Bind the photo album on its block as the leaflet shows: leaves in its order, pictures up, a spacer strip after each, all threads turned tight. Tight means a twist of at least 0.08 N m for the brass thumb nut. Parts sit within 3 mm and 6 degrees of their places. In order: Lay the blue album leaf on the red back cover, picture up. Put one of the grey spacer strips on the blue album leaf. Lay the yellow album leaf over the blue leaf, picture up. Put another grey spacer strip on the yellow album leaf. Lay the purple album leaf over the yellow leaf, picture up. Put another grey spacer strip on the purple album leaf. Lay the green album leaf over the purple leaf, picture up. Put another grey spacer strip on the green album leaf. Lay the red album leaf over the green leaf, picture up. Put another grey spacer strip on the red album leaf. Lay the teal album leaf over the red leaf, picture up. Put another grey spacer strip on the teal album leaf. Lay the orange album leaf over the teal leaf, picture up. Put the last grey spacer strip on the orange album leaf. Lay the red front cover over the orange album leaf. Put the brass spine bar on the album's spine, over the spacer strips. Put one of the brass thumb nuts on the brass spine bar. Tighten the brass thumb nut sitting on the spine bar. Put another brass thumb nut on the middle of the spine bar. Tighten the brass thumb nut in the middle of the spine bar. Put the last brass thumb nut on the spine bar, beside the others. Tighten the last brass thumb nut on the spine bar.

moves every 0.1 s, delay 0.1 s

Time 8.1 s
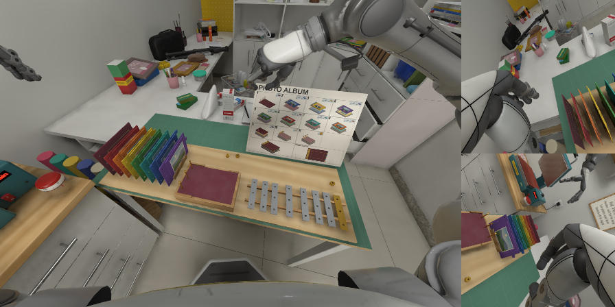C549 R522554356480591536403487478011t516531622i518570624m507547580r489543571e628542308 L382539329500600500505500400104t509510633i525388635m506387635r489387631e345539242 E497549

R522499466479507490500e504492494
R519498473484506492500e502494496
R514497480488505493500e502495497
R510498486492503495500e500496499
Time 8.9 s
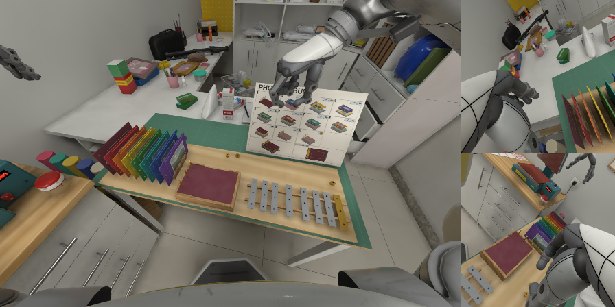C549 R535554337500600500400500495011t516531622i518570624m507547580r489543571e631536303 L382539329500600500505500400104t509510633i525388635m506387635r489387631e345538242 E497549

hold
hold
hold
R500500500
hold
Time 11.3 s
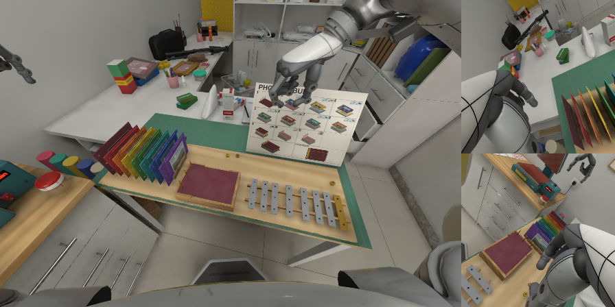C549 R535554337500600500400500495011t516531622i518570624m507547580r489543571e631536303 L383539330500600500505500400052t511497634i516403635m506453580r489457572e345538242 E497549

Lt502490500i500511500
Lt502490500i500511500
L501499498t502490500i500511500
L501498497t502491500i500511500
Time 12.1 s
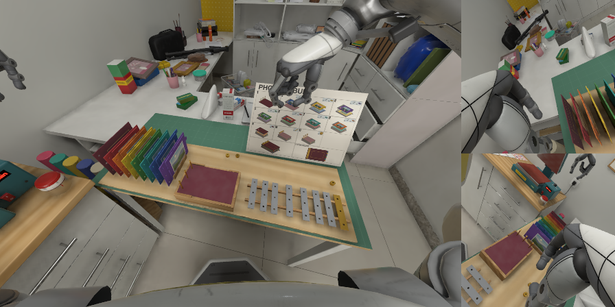C549 R535554337500600500400500495011t516531622i518570624m507547580r489543571e631536303 L383539329500600500505500400017t514476634i516430636m506454580r489457572e345538242 E497549

Lt501493500i500502499
L501499499t500494498i501511497m500499499r500500499
L501499501501500501500t500501500i500501500m500499501
L500498504503501503500t500498501
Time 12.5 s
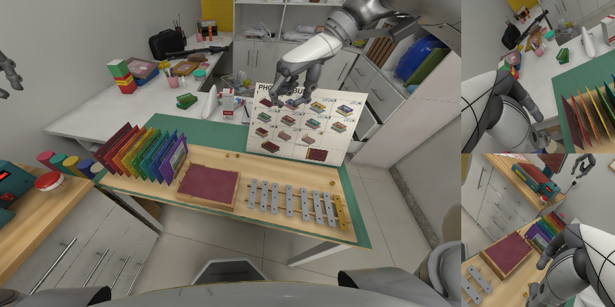C549 R535554337500600500400500495011t516531622i518570624m507547580r489543571e631536303 L383539329500600500505500400005t516467633i517438634m507453579r489457571e345538242 E497549

L500498508505502505500t500499501m500500501
L500497512507503507500t500499500i500501500
L499495516510503510500t500498500i500499500
L500493518512505513500
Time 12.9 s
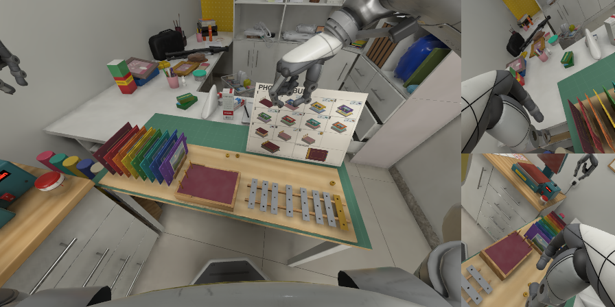C549 R535554337500600500400500495011t516531622i518570624m507547580r489543571e631536303 L382538334492599507502508400006t516466634i517435636m507453580r489457571e345537242 E497549

L501491520514507515500i500499500e501498504
L503489522515508518500e500498503
L506488524517510520500
L512485524518513523500
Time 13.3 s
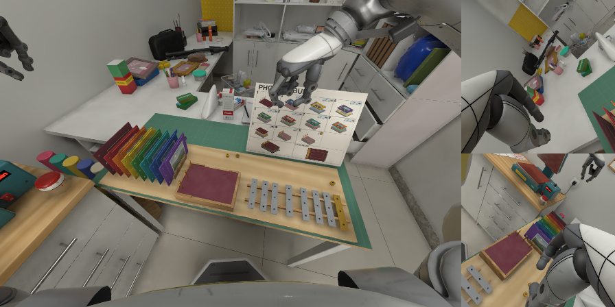C549 R535554337500600500400500495011t516531622i518570624m507547580r489543571e631536303 L382535344472592527488525404005t516465635i517435635m507453580r489457571e345535242 E497549

L518483522519516526500
L525482520520519528500e501498504
L533484519521522529500r500500501e501500505
L541485517521525529500e501503508
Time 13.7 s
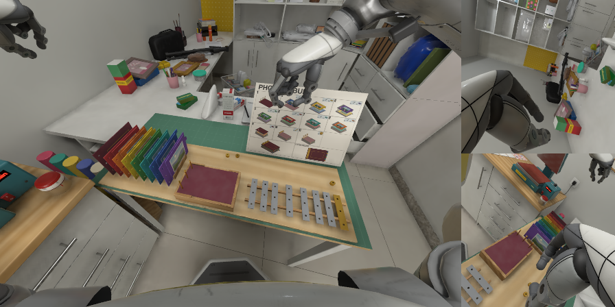C549 R535554337500600500400500495011t516531622i518570624m507547580r489543571e631536303 L389527355452566557455538419005t516465635i517435635m507453580r489457571e346532243 E497549

L551489516521528529500e499509513
L562495514522532528500e500515520
L573503511522536527500e500520526
L582513506520539526500e502523534
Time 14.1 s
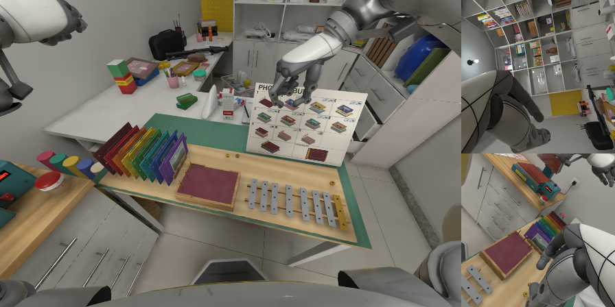C549 R535554337500600500400500495011t516531622i518570624m507547580r489543571e631536303 L411522363463526589415530456005t516465635i517435635m507453580r489457572e346534248 E497549

L591525498519542527500e505523541
L598537486518545529500e508520545
L600551472516548531500e513516548
L596561459513549533500e518509552
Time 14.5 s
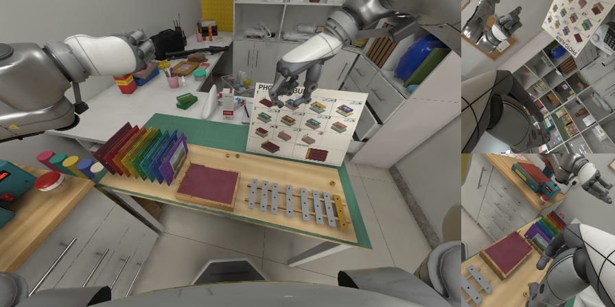C549 R535554337500600500400500495011t516531622i518570624m507547580r489543571e631536303 L451532361515495599401495515005t516465635i517435635m507453580r489457572e348542263 E497549

L584568451511549535500e522500553
L566572448510547539500e527493553
L545571450510545541500
L524570458511541544500
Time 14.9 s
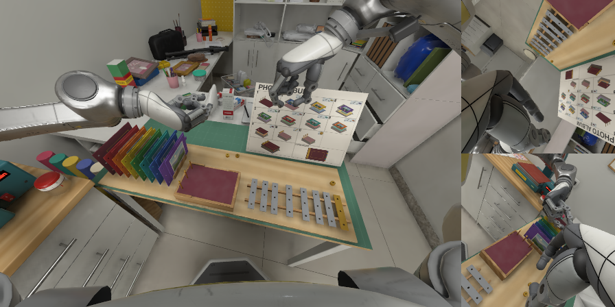C549 R535554337500600500400500495011t516531622i518570624m507547580r489543571e631536303 L484560340573503568444447563005t516465635i517435635m507453580r489457572e356543283 E497549

L505564470513538545500
L489556483515535546500
L476545496516531546500
L467533508516528546500
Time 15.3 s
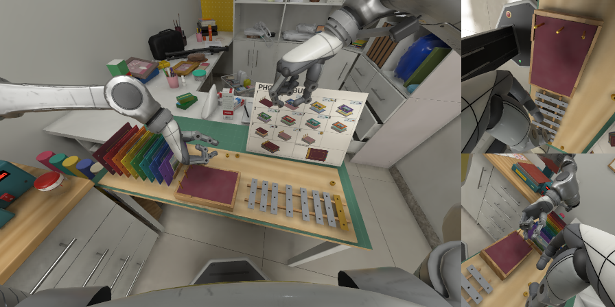C549 R535554336500600500400500495011t516531622i518570624m507547580r489543571e631536303 L485588328585544530520422559005t516465635i517435635m507453580r489457572e368534299 E497549

L462521517516524545500
L459510524515520543500
L459499527514516541500
L460490528513512538500
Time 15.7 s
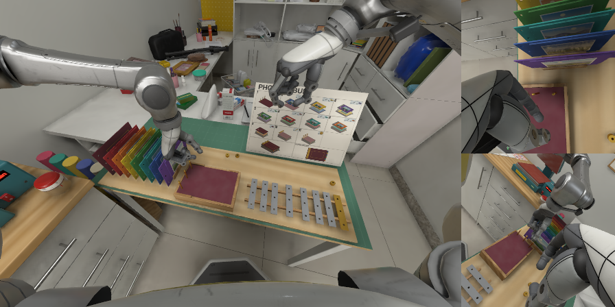C549 R535554336500600500400500495011t516531622i518570624m507547580r489543571e631536303 L467597335555581520577442526005t516465635i517435635m507453580r489457572e382520308 E497549

L464484527513509534500
L468480525512506530500
L473478521510504526500
L479479517508502522500
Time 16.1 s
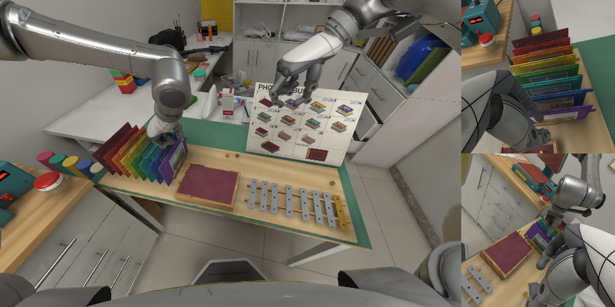C549 R535554336500600500400500495011t516531622i518570624m507547580r489543571e631536303 L451591346518594530597478508005t516465635i517435635m507453580r489457572e392509311 E497549

L485482512507501517500
L490486508505501512500
L494491504503501507500
hold
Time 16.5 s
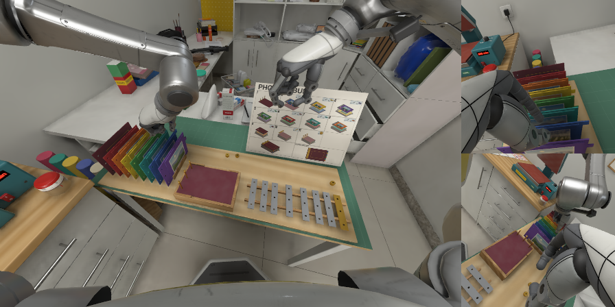C549 R535554336500600500400500495011t516531622i518570624m507547580r489543571e631536303 L445585352499593537600499505005t516465635i517435635m507453580r489457572e399503312 E497549

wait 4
L499499499
hold
hold
hold
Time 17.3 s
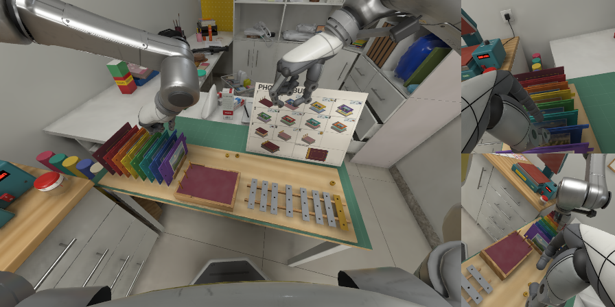C549 R535554336500600500400500495011t516531622i518570624m507547580r489543571e631536303 L444585352498593537600500505005t516465635i517435635m507453580r489457572e400503312 E497549

B499504496
B497515487
L498500499 B494530475
B491543464
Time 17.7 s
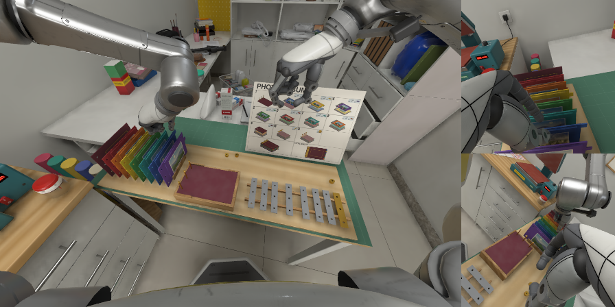C549 R534554336500600500400500495011t516531622i518570624m507547580r489543571e630536304 L444584352498593537600501505005t516465635i517435635m507453580r489457572e398503311 E497549

R494498497 B490553455
B489559450
B489562449
B489558452
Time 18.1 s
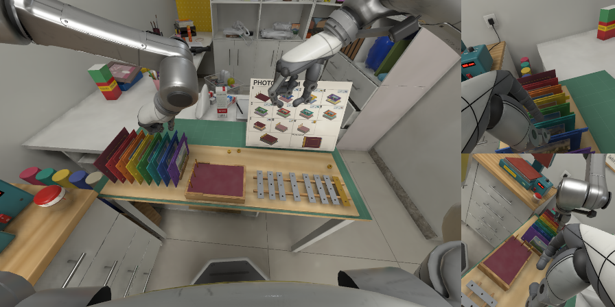C549 R535554336500600500400500495011t516531622i518570624m507547580r489543571e632536307 L444585352498593537600500505005t516465635i517435635m507453580r489457572e400503311 E497549

B491550457
B493538467
B495524479
hold
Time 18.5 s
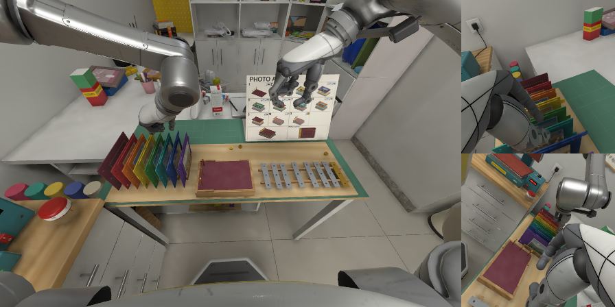C549 R535554337500600500400500495011t516531622i518570624m507547580r489543571e632536305 L445585352498593537600500505005t516465635i517435635m507453580r489457572e401503312 E497549

hold
L503498499
hold
hold
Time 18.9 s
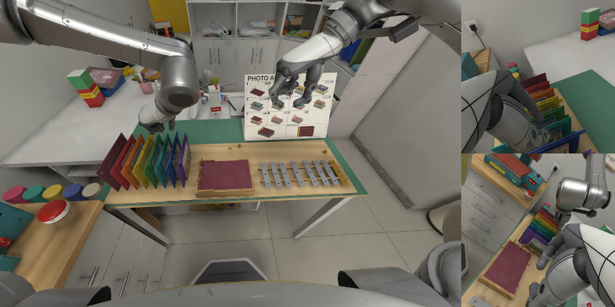C549 R535554336500600500400500495011t516531622i518570624m507547580r489543571e630536303 L444585352498593537600500505005t516465635i517435635m507453580r489457572e399503312 E497549

hold
hold
hold
R500513499
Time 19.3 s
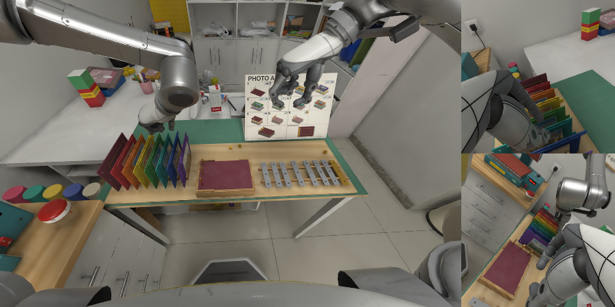C549 R535554336500600500400500495011t516531622i518570624m507547580r489543571e631536303 L444585352498593537600500505005t516465635i517435635m507453580r489457572e400503312 E497549

R500529499
R501548499
R501559499
R501558499
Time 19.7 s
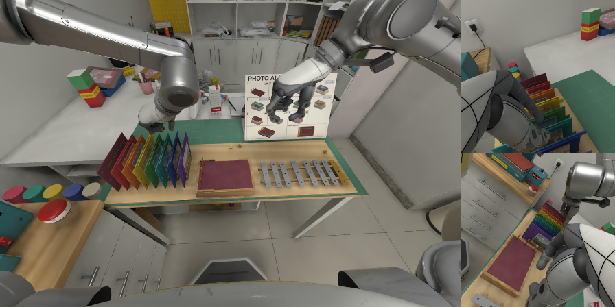C549 R535569337500600500400500495011t516531622i518570624m507547580r489543571e633542301 L444585352498593537600500505005t516465635i517435635m507453580r489457572e400503312 E497549

R500549499
R500535499
R500524498e502510497
R500512498
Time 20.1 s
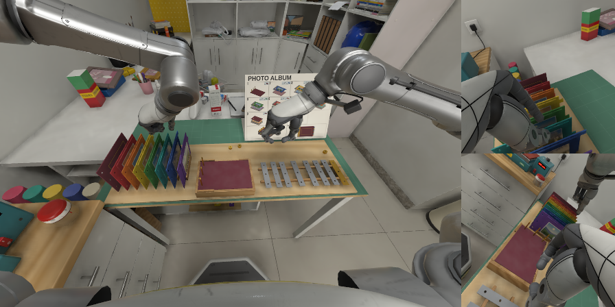C549 R536587337500600500400500495011t516531622i518570624m507547580r489543571e635552299 L444585352498593537600500505005t516465635i517435635m507453580r489457572e399503312 E497549

hold
R499499499
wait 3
R499499499
R498499499
hold
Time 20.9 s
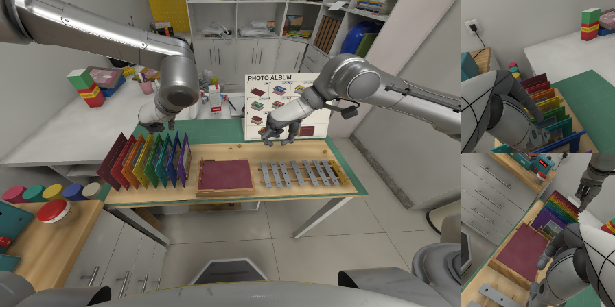C549 R536589337500600500400500495011t516531622i518570624m507547580r489543571e635552298 L444584352498593537600500505005t516465635i517435635m507453580r489457572e399503312 E497549

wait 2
E502505
E508518
E513528
E512526
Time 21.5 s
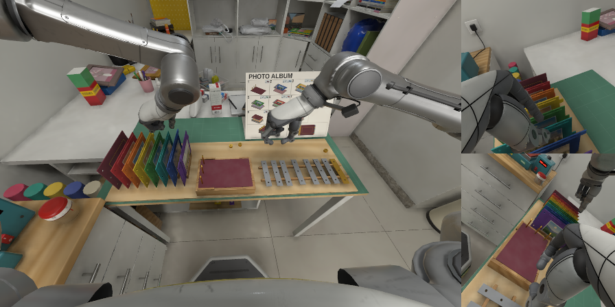C550 R536589336500600500400500495011t516531622i518570624m507547580r489543571e636552298 L445584353498593537600500504005t516465635i517435635m507453580r489457572e400502313 E498550

hold
hold
hold
hold
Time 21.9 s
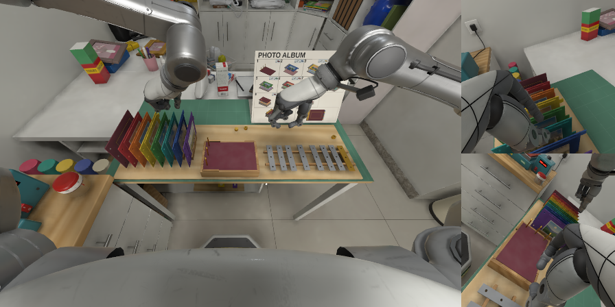C555 R540587336500600500400500500011t516531622i518570624m507547580r489543571e638551293 L450582356500593537600500500005t516465635i517435635m507453580r489457572e403501318 E500555

hold
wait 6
R508503499 L499506499
R518507499499500500500 L498513500
R529513499498501500500 L498521500
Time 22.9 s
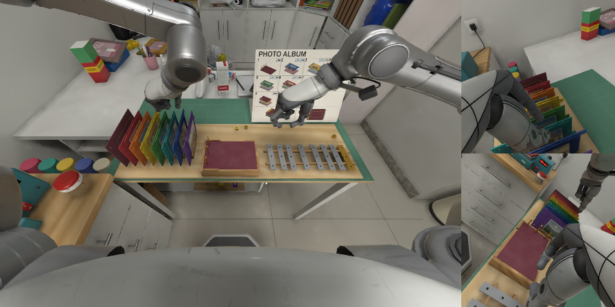C555 R543588336500600500400500500011t516531622i518570624m507547580r489543571e639550292 L450584356500593537600500500005t516465635i517435635m507453580r489457572e404501318 E500555

R536516500498501500500 L498524500
R544520499497500500500 L499522499
R550522500497500499500 L499516499
R553524499497500499500 L499510499
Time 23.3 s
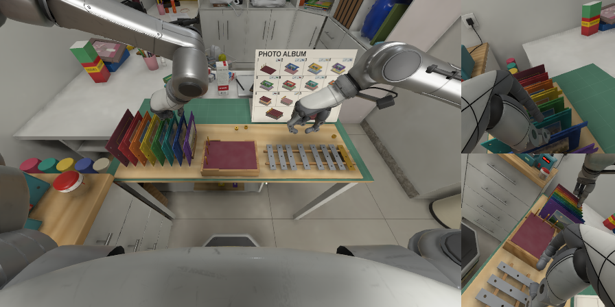C555 R559596336499600496400499500011t516531622i518570624m507547580r489543571e645550281 L450593356500593537600500500005t516465635i517435635m507453580r489457572e405507321 E500555

R553524499497500499500 L499505499
R553524500497500499500e507496478 L499502499
R552524500497500499500e505496484
R552525500497500499500
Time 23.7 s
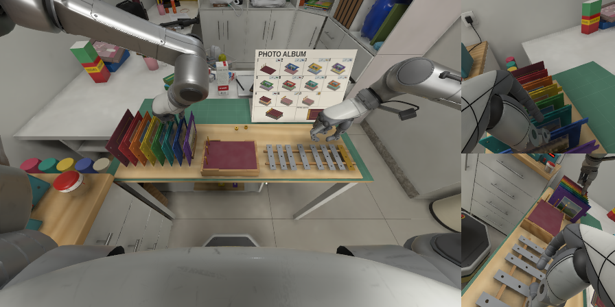C555 R581606336499600493400499501011t516531622i518570624m507547580r489543571e649548269 L450596357500593537600500500005t516465635i517435635m507453580r489457572e405509323 E500555

R550526500497500499500
R543526499
R533526499498500499500
R521523499
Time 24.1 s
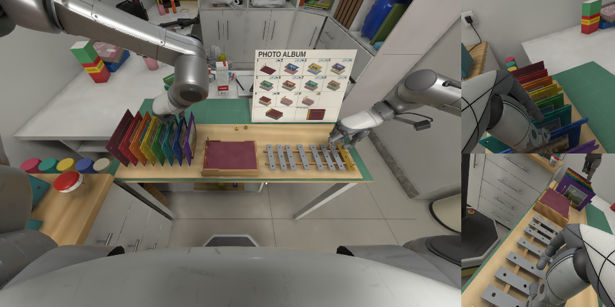C555 R600617336499599489400499501011t516531622i518570624m507547580r489543571e651549264 L450596357500593537600500500005t516465635i517435635m507453580r489457572e405509323 E500555

R511518500
R505512500
R501507499
hold
